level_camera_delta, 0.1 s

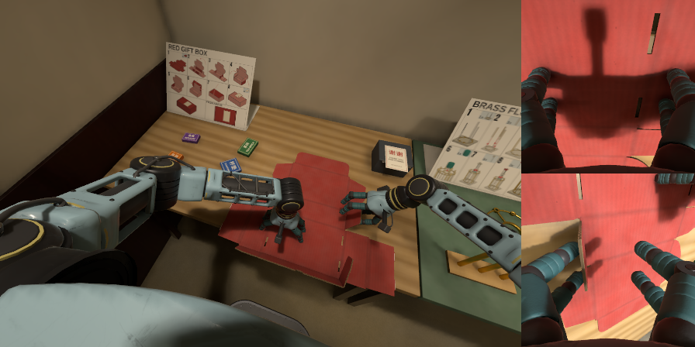R 292 645 312, -49 86 16, -81 -52 27, 53, tips 19 -35 131, 19 34 131, -19 34 131, -19 -35 132. L 72 699 277, 0 100 0, -95 0 31, 112, tips 19 67 130, 19 -66 131, -19 -67 131, -19 67 131. Base. Head 20 54. Camera 1473, 0 81 58, 100 0 0

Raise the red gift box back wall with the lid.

R465501512495500487499t500501500i500500500m500500500r500501499 L499507500500500500500t500499501i500500500m500501500r500498500 B500500500
